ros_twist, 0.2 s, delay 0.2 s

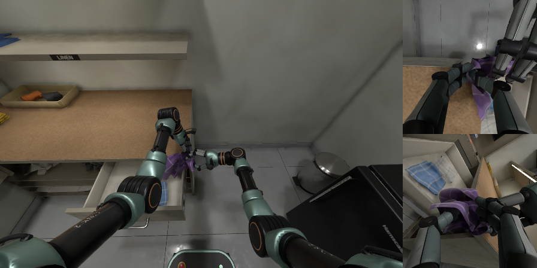R 537 57 818, 12 95 -28, 45 20 87, 20, tips 0 -19 145, 12 17 146, -12 18 147. L 601 70 821, -3 -28 -96, -100 -1 4, 0, tips 0 6 146, 12 -4 148, -12 -4 146. Base. Head 0 48. Camera 133 0 1465, 67 0 -74, 0 -100 0

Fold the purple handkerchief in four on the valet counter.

right_twist: {linear: {x: -0.004, y: -0.003, z: -0.003}, angular: {x: 0.00, y: 0.00, z: 0.00}}
right_gripper: {position: 0.041}
right_thumb: {thumb_x: 0.000, thumb_y: 0.005, thumb_z: 0.001}
right_index: {index_x: 0.000, index_y: -0.005, index_z: 0.000}
right_middle: {middle_x: 0.000, middle_y: 0.000, middle_z: 0.000}
left_twist: {linear: {x: 0.000, y: 0.000, z: 0.000}, angular: {x: 0.00, y: 0.00, z: 0.00}}
left_gripper: {position: 0.000}
left_thumb: {thumb_x: 0.000, thumb_y: 0.000, thumb_z: 0.000}
left_index: {index_x: 0.000, index_y: 0.000, index_z: 0.000}
left_middle: {middle_x: 0.000, middle_y: 0.000, middle_z: 0.000}
cmd_vel: {linear: {x: 0.000, y: 0.000}, angular: {z: 0.00}}
head: {pan: 0.00, tilt: 0.00}
